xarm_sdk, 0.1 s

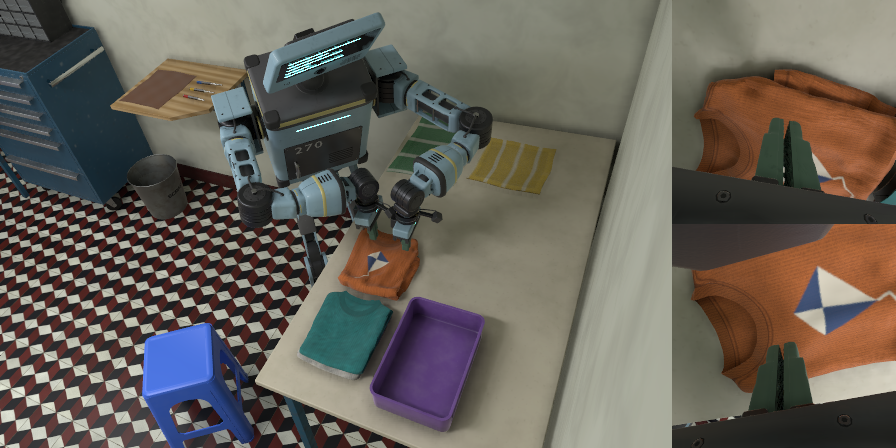R 406 47 864, 4 4 -100, 74 -67 0, 3. L 488 121 865, -4 -5 -100, 75 -67 0, 4. Base. Camera 1556 -264 2118, -70 12 -70, 30 94 -13
right.set_servo_cartesian([405.7, 47.2, 864.3, 180.0, -3.0, 47.8])
right.set_gripper_position(22)
left.set_servo_cartesian([488.3, 121.2, 864.9, -179.9, 3.7, 48.3])
left.set_gripper_position(28)
base.move(0.0, 0.0, 0.0)

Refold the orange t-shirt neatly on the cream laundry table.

right.set_servo_cartesian([409.2, 47.5, 843.3, 180.0, -3.7, 47.8])
right.set_gripper_position(50)
left.set_servo_cartesian([489.2, 118.6, 843.9, -180.0, 4.1, 48.3])
left.set_gripper_position(53)
base.move(0.0, -0.1, 0.0)
